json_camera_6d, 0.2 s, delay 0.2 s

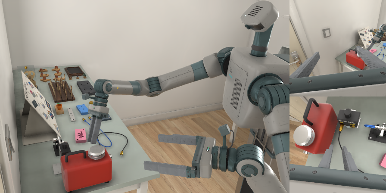R -247 206 1278, -20 98 -6, -55 -7 83, 31. L 33 161 807, -94 -4 34, 33 -41 85, 128. Base. Camera 847, 6 -91 -41
{"right": {"position": [-0.247, 0.206, 1.278], "rotation": [-0.808, -0.201, -0.554, -0.553, -0.066, 0.830], "gripper": 0.031}, "left": {"position": [0.033, 0.161, 0.807], "rotation": [-0.110, -0.911, -0.397, 0.326, -0.411, 0.852], "gripper": 0.128}, "base": [0.000, 0.000, 0.000]}

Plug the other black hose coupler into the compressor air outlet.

{"right": {"position": [-0.169, 0.192, 1.340], "rotation": [-0.558, -0.278, -0.781, -0.780, -0.145, 0.609], "gripper": 0.031}, "left": {"position": [0.033, 0.161, 0.806], "rotation": [-0.110, -0.911, -0.397, 0.324, -0.410, 0.852], "gripper": 0.128}, "base": [0.000, 0.000, 0.000]}
